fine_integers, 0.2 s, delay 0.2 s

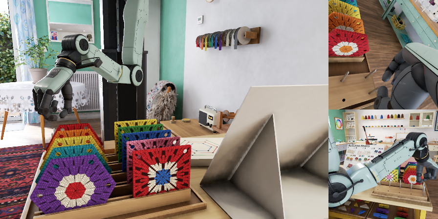R 388 -394 118, 0 1 -100, 64 -77 -1, 4, tips 22 40 129, 24 73 131, 8 52 89, -13 48 79. Camera 1164 -453 304, -85 48 -20, 49 87 2
38807,-39383,11797,-29466,-10560,-101,374,2194,3974,12861,2377,7304,13110,774,5212,8944,-1340,4845,7933

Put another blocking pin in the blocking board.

38734,-40842,11310,-29774,-10075,-20,313,2200,3978,12862,2362,7243,13094,770,5228,8932,-1337,4847,7925
